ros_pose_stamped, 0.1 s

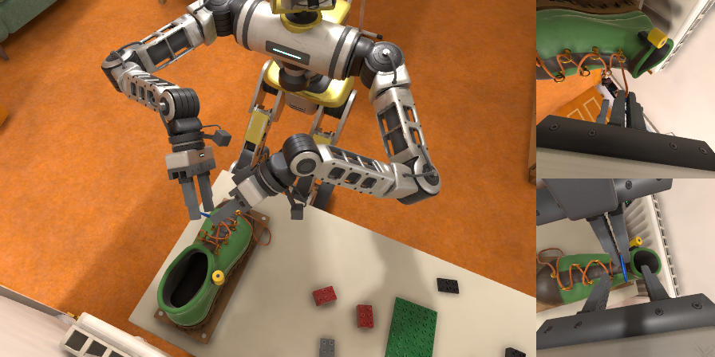R 555 16 217, 60 51 -61, 71 1 71, 50. L 554 54 216, 60 -53 -60, 71 1 71, 5. Base. Camera 793 255 862, -48 -20 -85, -43 90 3
right_pose: {position: {x: 0.5545, y: 0.0158, z: 0.2173}, orientation: {x: 0.555, y: 0.706, z: 0.430, w: 0.090}}
right_gripper: {position: 0.0505}
left_pose: {position: {x: 0.5536, y: 0.0536, z: 0.2163}, orientation: {x: 0.698, y: 0.557, z: 0.080, w: 0.443}}
left_gripper: {position: 0.0046}
base: {forward: 0.0000, left: 0.0000, turn_left: 0.000}

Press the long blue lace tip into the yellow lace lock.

right_pose: {position: {x: 0.5581, y: 0.0095, z: 0.2194}, orientation: {x: 0.567, y: 0.699, z: 0.426, w: 0.090}}
left_pose: {position: {x: 0.5541, y: 0.0556, z: 0.2163}, orientation: {x: 0.706, y: 0.548, z: 0.083, w: 0.440}}
left_gripper: {position: 0.0000}
